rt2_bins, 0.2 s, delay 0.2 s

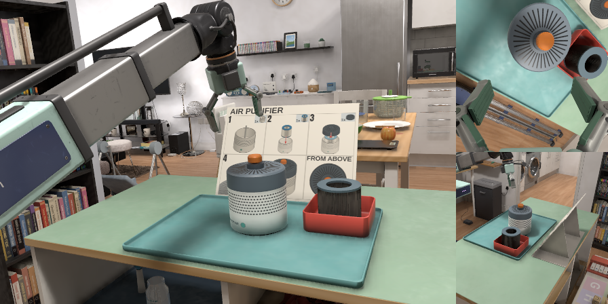R 778 -107 275, 28 -4 -96, 63 -75 21, 96. Camera -44 -493 405, 87 44 -21, 43 -90 -8

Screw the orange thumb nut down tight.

1 128 128 128 128 128 128 0
